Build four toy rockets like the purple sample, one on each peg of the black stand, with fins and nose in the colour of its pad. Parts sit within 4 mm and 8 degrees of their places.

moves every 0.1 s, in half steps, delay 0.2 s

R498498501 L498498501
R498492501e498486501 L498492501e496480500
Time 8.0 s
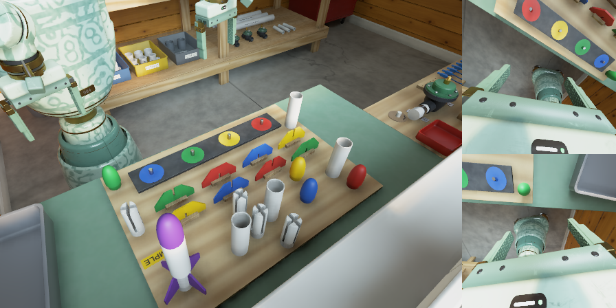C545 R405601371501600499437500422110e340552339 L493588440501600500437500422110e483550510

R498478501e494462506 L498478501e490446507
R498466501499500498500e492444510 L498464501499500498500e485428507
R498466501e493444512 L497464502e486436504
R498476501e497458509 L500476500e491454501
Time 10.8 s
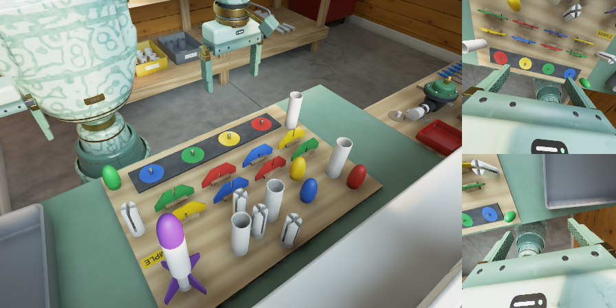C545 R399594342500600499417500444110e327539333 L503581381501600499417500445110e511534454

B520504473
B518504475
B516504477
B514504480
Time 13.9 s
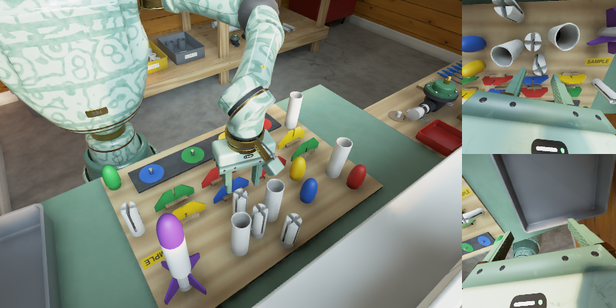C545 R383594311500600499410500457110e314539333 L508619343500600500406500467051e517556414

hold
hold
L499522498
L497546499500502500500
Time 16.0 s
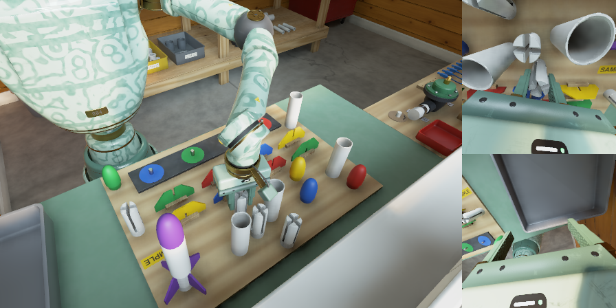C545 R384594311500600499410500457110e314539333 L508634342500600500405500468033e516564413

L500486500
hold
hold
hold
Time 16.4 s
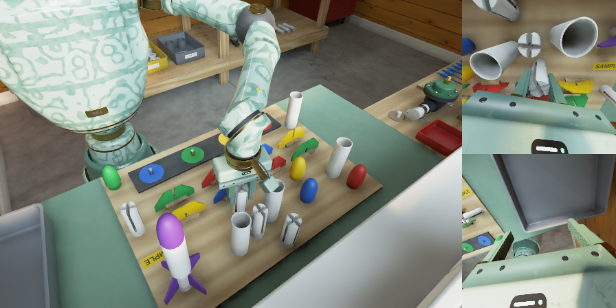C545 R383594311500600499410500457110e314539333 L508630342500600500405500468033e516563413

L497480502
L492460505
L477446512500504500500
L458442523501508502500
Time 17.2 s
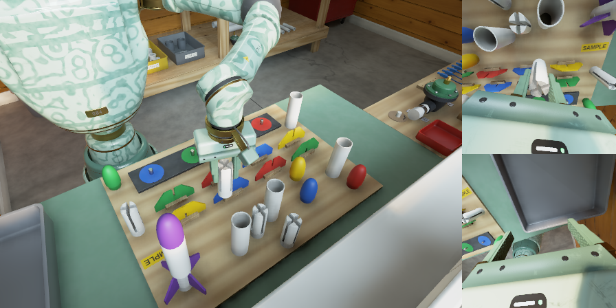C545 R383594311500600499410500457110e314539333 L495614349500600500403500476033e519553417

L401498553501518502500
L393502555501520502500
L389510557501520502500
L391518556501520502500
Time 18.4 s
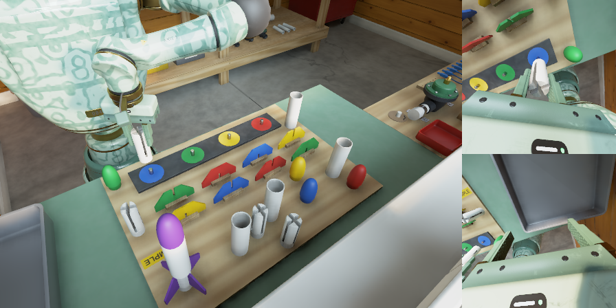C545 R383594311500600499410500457110e314539333 L447619375500600500400500506033e512553407

L500502500
L501520502
L504540502499502498500
L504542502
L502536503
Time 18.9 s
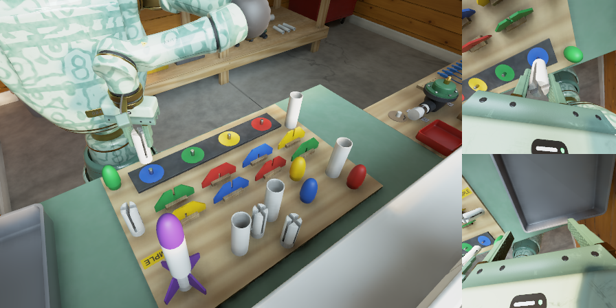C545 R383594311500600499410500457110e314539333 L447622375500600500400500506033e512556407

L501524502
L501516502
L501516502
L500518500
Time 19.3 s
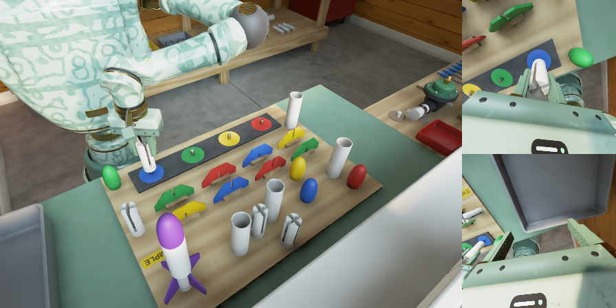C545 R383594311500600499410500457110e314539333 L448629376500600500400500507033e512561407

L500518500
L498516501
L499510503
hold
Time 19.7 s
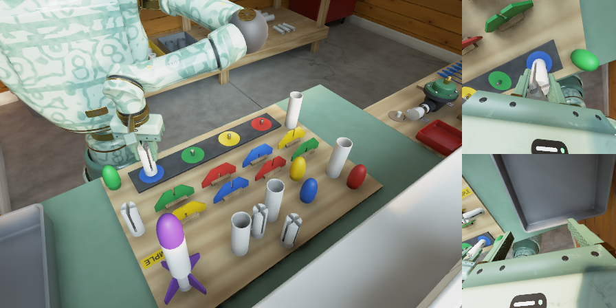C545 R383594311500600499410500457110e314539333 L448633376500600500400500507033e511564407

hold
L501502502500500500518
hold
hold
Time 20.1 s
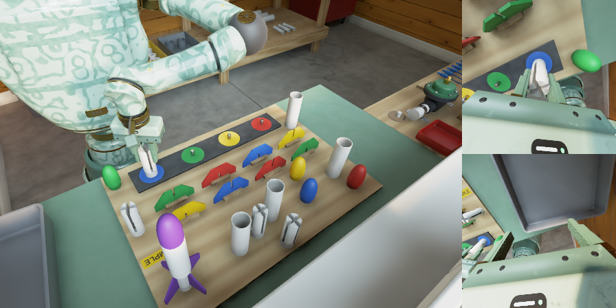C545 R383594311500600499410500457110e314539333 L448634376500600500400500507049e511564407

hold
L498488501
L500468500
L499446498
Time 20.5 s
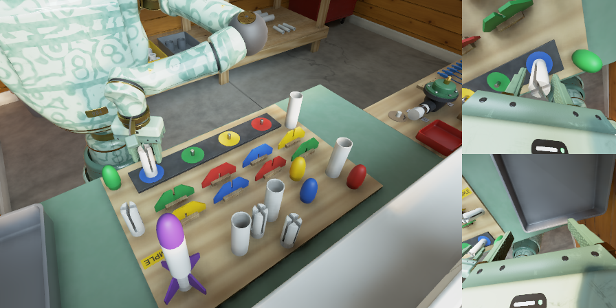C545 R383594311500600499410500457110e314539333 L448633376500600500400500507051e511563407

L499430498
L499434491
L500454481500502500500
L500478460500504500500
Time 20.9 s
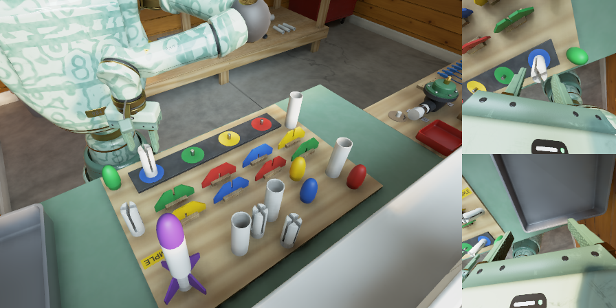C545 R383594311500600499410500457110e314539333 L448620375500600499400500507051e512553407

L501496435503506501500
L497508411500508500500
L497516392498510501500
L499518388500510500500
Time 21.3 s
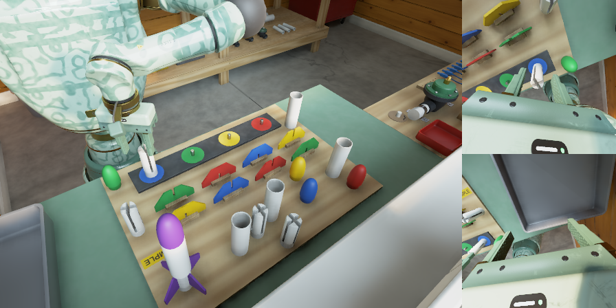C545 R383594311500600499410500457110e314539333 L447618361500600500401500511051e507553401

L500516393499508498500
L499514410497508499500
L501510435497506499500
L501506461497504499500
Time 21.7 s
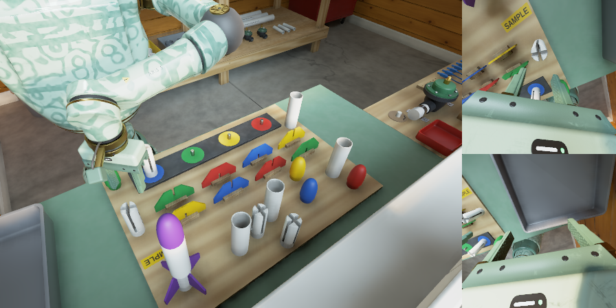C545 R383594311500600499410500457110e314539333 L447621338500600501402500518051e495558392

L499502484
hold
hold
hold
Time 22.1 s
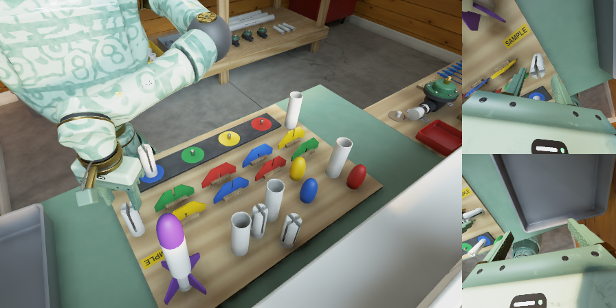C545 R383594311500600499410500457110e314539333 L447622333500600500402500520051e491559389

L504518502
L507538503
L504550502
L500552500
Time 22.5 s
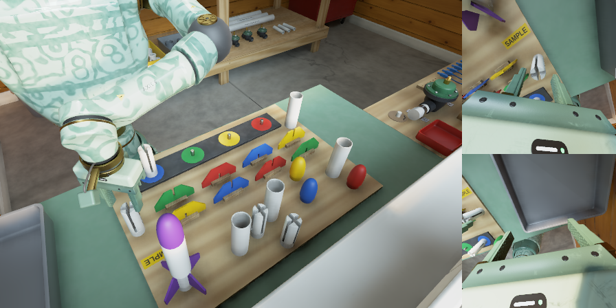C545 R383594311500600499410500457110e314539333 L447626333500600500402500520051e492562390

L500544500
L501530502
L501516502
hold
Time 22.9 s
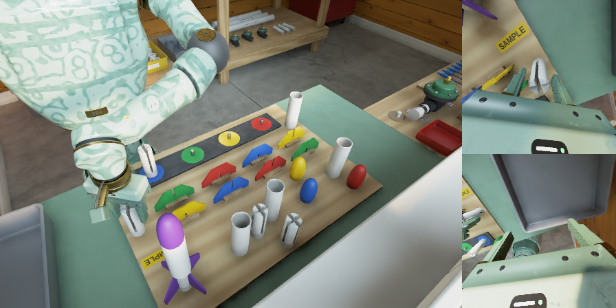C545 R383594311500600499410500457110e314539333 L448636333500600500402500520051e490568390

hold
hold
L498498501500500500460
L498498501500500500460
L500498500500500500463
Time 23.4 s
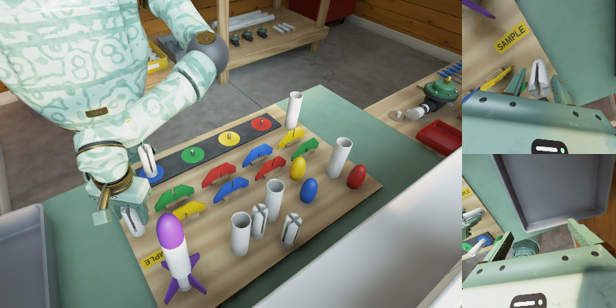C545 R383594311500600499410500457110e314539333 L447637333500600500402500520037e490568390

hold
L501492502
L499482503
L498474501
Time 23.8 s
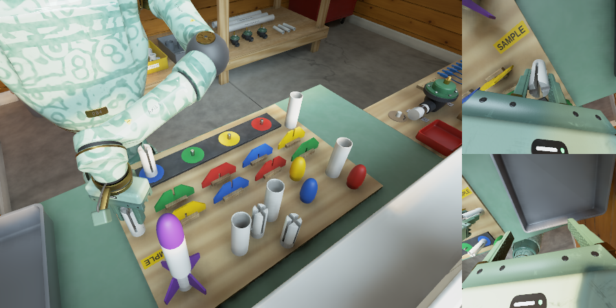C545 R383594311500600499410500457110e314539333 L448636333500600500402500520033e490568390

L500470500
L500476500
L500488500
hold
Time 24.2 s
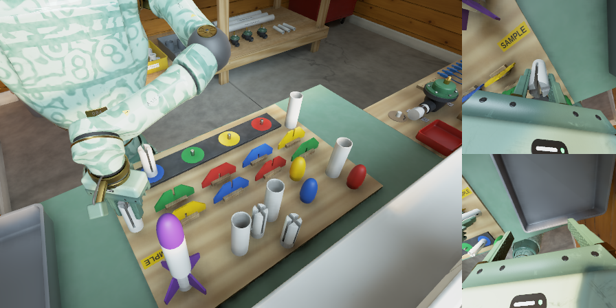C545 R383594311500600499410500457110e314539333 L448631333500600500402500520033e491565390

hold
L500480504
L503460508
L510448522500496500500
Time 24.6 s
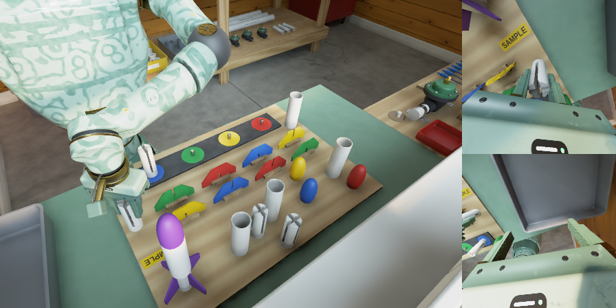C545 R383594311500600499410500457110e314539333 L448628333500600500402500520033e492563390

L517446541500492500500
L526444559500490500500
L532446575503490501500e559466547
L534464583503488501500e560476556
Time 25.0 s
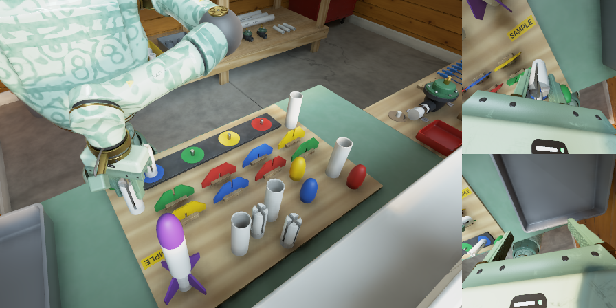C545 R383594311500600499410500457110e314539333 L451617341500600499401500515033e500555395

L537486586503488501500
L540504595503486501500
L545514607502484499500
L546516611502484499500
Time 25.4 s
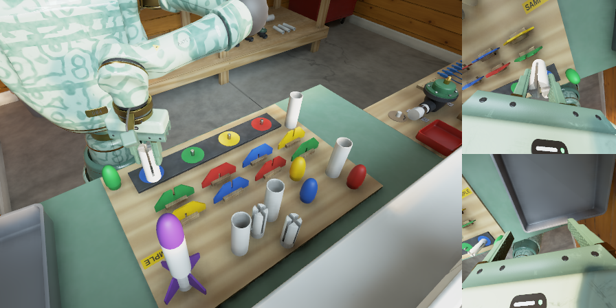C545 R383594311500600499410500457110e314539333 L461614363500600499400500504033e514551409

L546518611503484501500
L542516601503486501500
L536514589503488501500
L527512568502490499500
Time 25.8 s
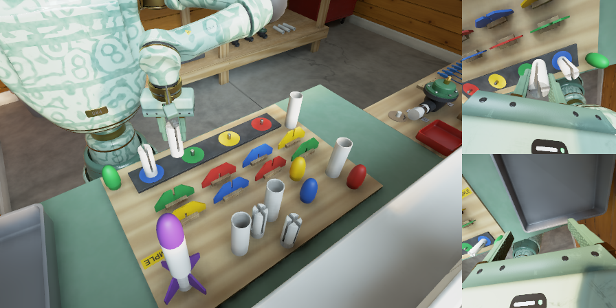C545 R383594311500600499410500457110e314539333 L471617385500600500400500493033e525552430

L519508547502492499500
L511504524
hold
L499500503500500500500
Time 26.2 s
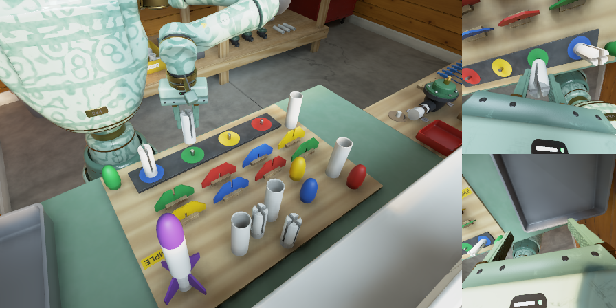C545 R383594311500600499410500457110e314539333 L475619393500600500401500488033e528553441

hold
L500502500
L501522502
L499540503
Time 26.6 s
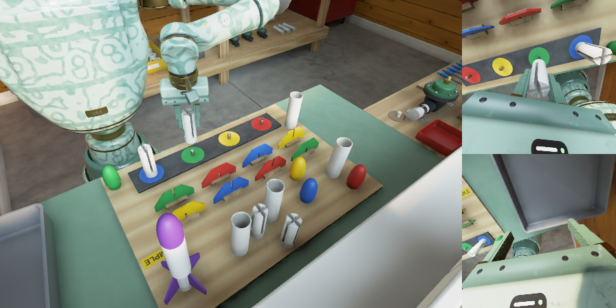C545 R383594311500600499410500457110e314539333 L475619394500600500401500488033e528554441

L499542503
L498536501
L498526501
L498516501
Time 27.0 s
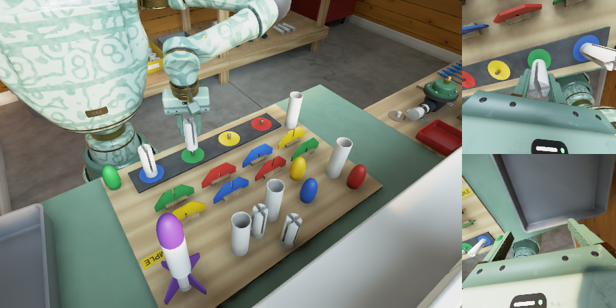C545 R383594311500600499410500457110e314539333 L475628394500600500401500488033e528559441

L501514502
L501518502499500498500
L499520503
L499518503
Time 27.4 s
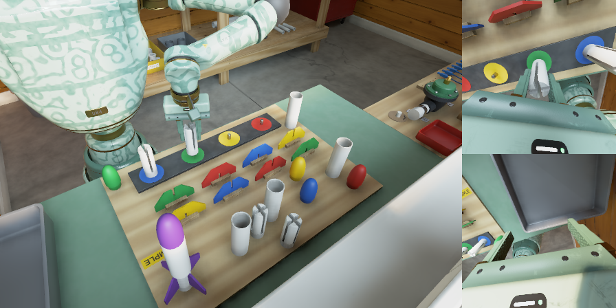C545 R383594311500600499410500457110e314539333 L475632394500600499401500488033e528561441

hold
L499504503
hold
hold
L501504502501500502518
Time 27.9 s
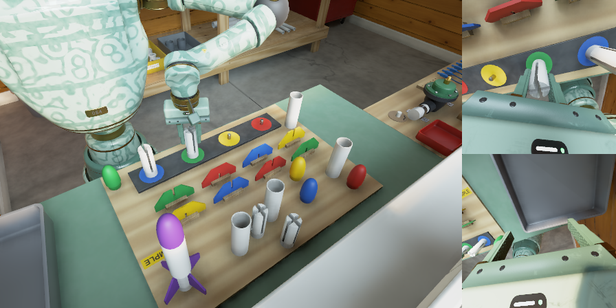C545 R383594311500600499410500457110e314539333 L475634394501600499401500488033e528562440

hold
hold
L498498501
L498488501
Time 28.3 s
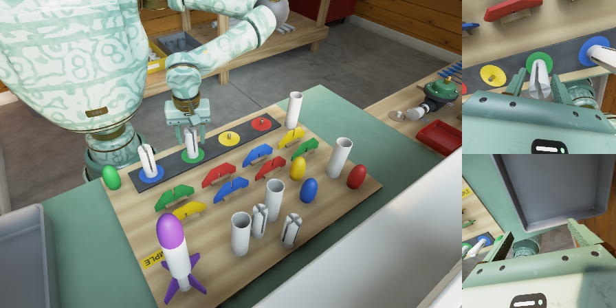C545 R383594311500600499410500457110e314539333 L475635394500600500401500488051e528562441

L500468500
L500448500
L500432500
L503432493
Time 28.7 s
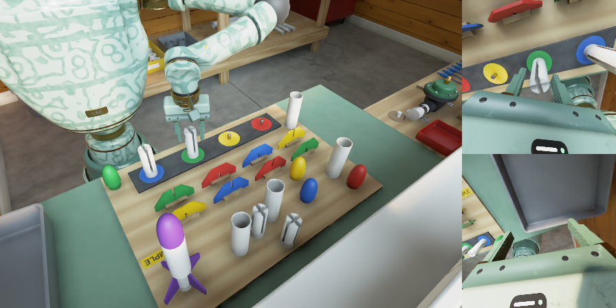C545 R383594311500600499410500457110e314539333 L475628394500600500401500488051e528559441

L510446486500502500500
L522466471500506500500
L538484452500508500500
L551496431500510500500
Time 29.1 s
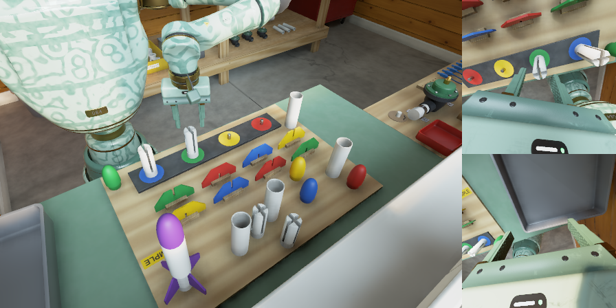C545 R383594311500600499410500457110e314539333 L477617390500600499400500491051e528552441

L563500416500512500500
L569500408500512500500
L571500404499514498500
L571500404499514498500
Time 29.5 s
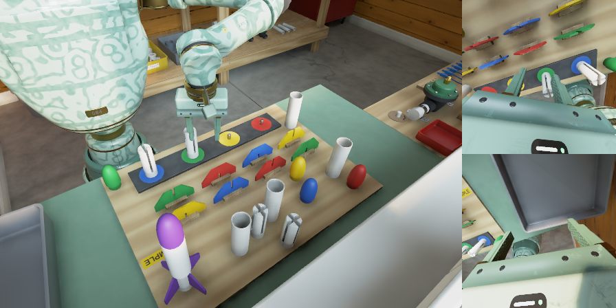C545 R383594311500600499410500457110e314539333 L490616373499600500400499499051e527553435

L571500404499514498500
L572502405499514498500
L571500407496514498500
L564506415496514498500
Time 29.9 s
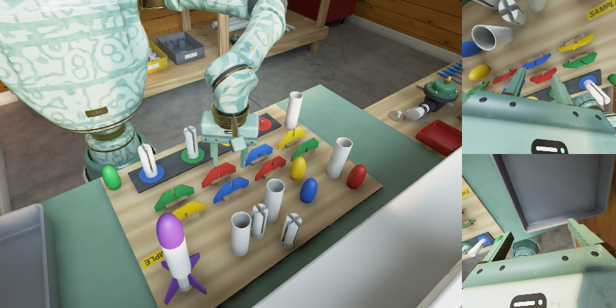C545 R383594311500600499410500457110e314539333 L505616351499600501400499510051e521555421

L552516430498510497500
L540526448498508497500
L528532465
L517524479499502498500
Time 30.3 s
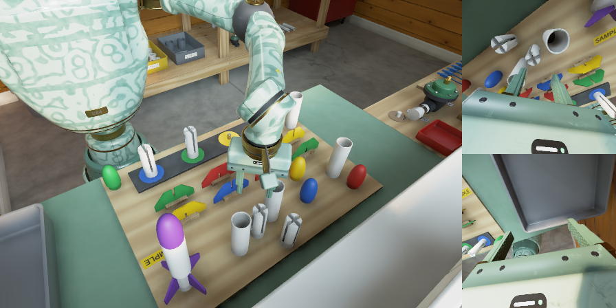C545 R383594311500600499410500457110e314539333 L517619335499600501402499518051e512559407

L506512491499502498500
hold
hold
hold
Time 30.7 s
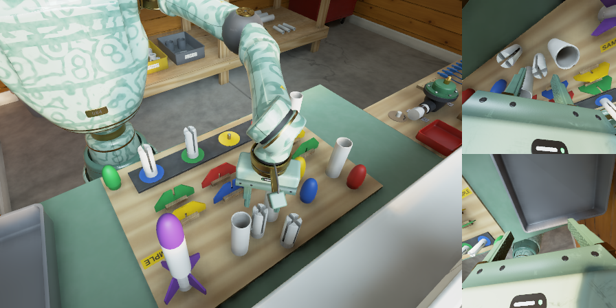C545 R383594311500600499410500457110e314539333 L519623332499600500402499520051e509561404

L500518500
L497538499
L497548499
L498550501
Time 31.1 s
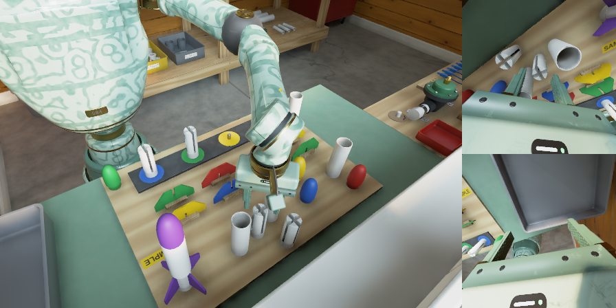C545 R383594311500600499410500457110e314539333 L518627332500600500402500520051e508564404

L499542503
L501530502
L500516500
hold
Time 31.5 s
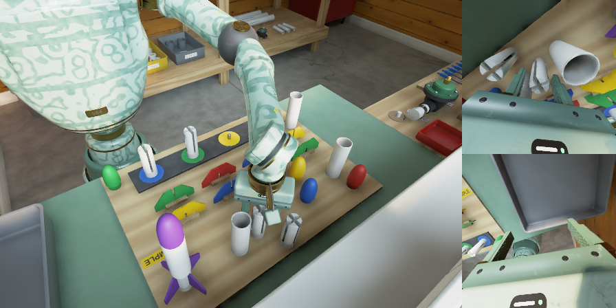C545 R383594311500600499410500457110e314539333 L518636332499600500402499520051e506569403

hold
L498498501500500500460
L499498503500500500460
L500498500500500500460
